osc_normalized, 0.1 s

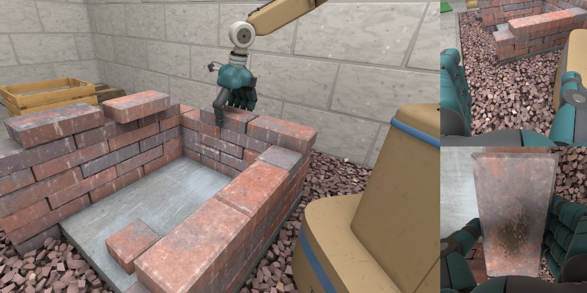R 335 -627 286, 7 -6 -100, -72 -70 -1, 93, tips 0 -60 180, 43 59 183, 14 59 183, -14 59 183, -43 59 183. L 377 356 352, 35 -87 -35, -93 -38 0, 156, tips 0 97 180, 43 -93 183, 14 -93 183, -14 -93 183, -43 -93 183. Camera 513 159 581, -16 -87 -47, -99 16 4

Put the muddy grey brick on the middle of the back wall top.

[0.000, 0.000, 0.000, 0.000, 0.000, 0.000, 0.01, 0.000, 0.000, 0.000, 0.000, 0.000, 0.000, 0.000, 0.000, 0.000, 0.000, 0.000, 0.000, 0.000, 0.000, 0.000, 0.000, 0.000, 0.000, 0.000, 0.000, 0.000, -1.00, 0.000, 0.000, 0.000, 0.000, 0.000, 0.000, 0.000, 0.000, 0.000, 0.000, 0.000, 0.000, 0.000, 0.000, 0.000]
